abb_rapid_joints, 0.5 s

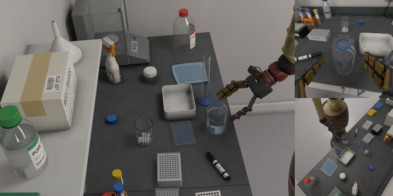R joints 67 13 40 121 99 54 7, 390 -280 110, 81 14 -57, 17 -99 0, 114. Torso joints 324. Camera 629 787 1132, 4 -75 -66, -100 2 -8
MoveAbsJ [67.1,13.3,39.6,120.6,98.9,54.2,7.3], vmax, fine, tool0;
g_MoveTo 113.9;
Set_torso [324.3];

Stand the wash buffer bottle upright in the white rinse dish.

MoveAbsJ [59.6,17.8,42.9,115.2,108.4,54.5,4.5], vmax, fine, tool0;
g_MoveTo 99.7;
